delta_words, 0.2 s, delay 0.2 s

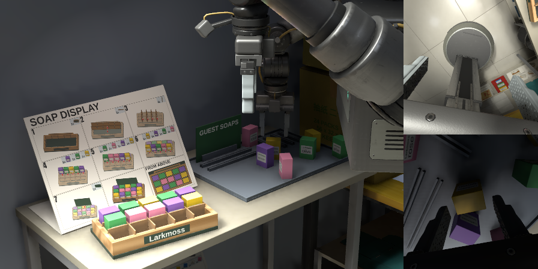R 203 729 1882, 0 100 1, 99 0 -14, 58. L 82 393 1201, 0 100 0, 11 0 99, 110. Base. Camera 821, -1 36 93, 100 2 0

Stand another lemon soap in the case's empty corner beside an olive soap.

R left 2 down 17 away 1 tipaway 0 L right 0 B500500500
